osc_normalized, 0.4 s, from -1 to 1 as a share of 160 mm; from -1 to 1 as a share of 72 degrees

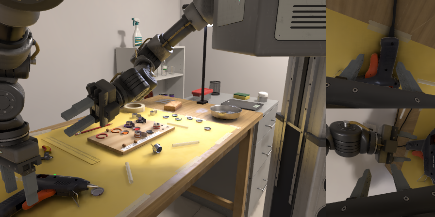R 495 80 179, 60 75 -28, 15 -45 -88, 43. L 592 139 43, 0 0 -100, 85 -53 0, 71. Base. Camera 291 580 357, -1 -96 -28, -100 1 0

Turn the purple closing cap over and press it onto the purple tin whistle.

[-0.068, -0.331, 0.556, 0.448, -0.326, 0.000, 0.21, -0.383, -0.140, 0.050, -0.001, 0.003, -0.399, 0.00, 0.000, 0.000, 0.000]
